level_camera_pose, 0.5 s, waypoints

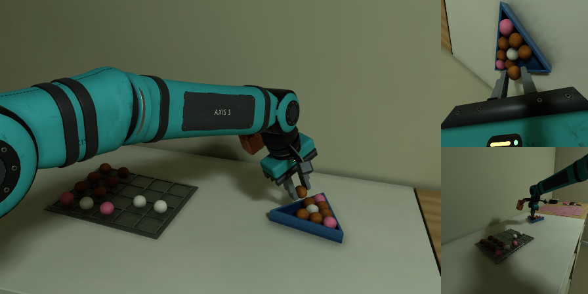R 196 484 836, 38 89 24, -75 45 -48, 27. Camera 558, 2 42 91, 100 -5 0
R549621459538589524425545452027

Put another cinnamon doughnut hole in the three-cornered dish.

hold
